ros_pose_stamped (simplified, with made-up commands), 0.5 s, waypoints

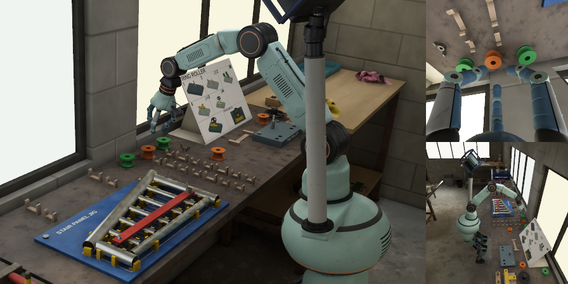R 614 -36 960, 27 -1 -96, 67 72 18, 40, tips 0 -28 147, 24 14 147, -24 14 147. Base. Camera -490 1555 1707, 44 -81 -38, -86 -50 7
pose: {position: {x: 0.6143, y: -0.0361, z: 0.9598}, orientation: {x: 0.372, y: 0.918, z: 0.048, w: 0.130}}
gripper: {position: 0.0402}
thumb: {thumb_x: 0.0000, thumb_y: -0.0281, thumb_z: 0.1472}
index: {index_x: 0.0245, index_y: 0.0141, index_z: 0.1469}
middle: {middle_x: -0.0241, middle_y: 0.0141, middle_z: 0.1468}
base: {forward: 0.0000, left: 0.0000, turn_left: 0.000}

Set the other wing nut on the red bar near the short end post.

pose: {position: {x: 0.5936, y: -0.1601, z: 0.9470}, orientation: {x: 0.122, y: 0.992, z: -0.002, w: 0.038}}
gripper: {position: 0.0406}
thumb: {thumb_x: 0.0000, thumb_y: -0.0283, thumb_z: 0.1472}
index: {index_x: 0.0241, index_y: 0.0139, index_z: 0.1471}
middle: {middle_x: -0.0240, middle_y: 0.0142, middle_z: 0.1468}
